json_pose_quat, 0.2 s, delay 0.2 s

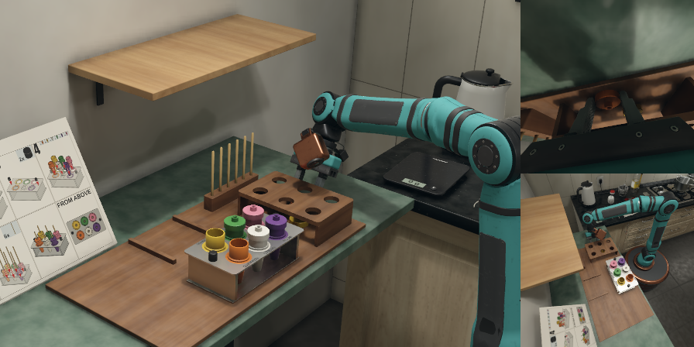R 658 71 920, -15 48 -87, -95 -30 0, 44. Camera -778 1282 1885, 72 -54 -43, -58 -81 4
{"arm": {"position": [0.658, 0.071, 0.920], "rotation": [0.152, -0.778, 0.573, 0.209], "gripper": 0.044}}

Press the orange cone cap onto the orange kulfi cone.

{"arm": {"position": [0.667, 0.041, 0.923], "gripper": 0.034}}
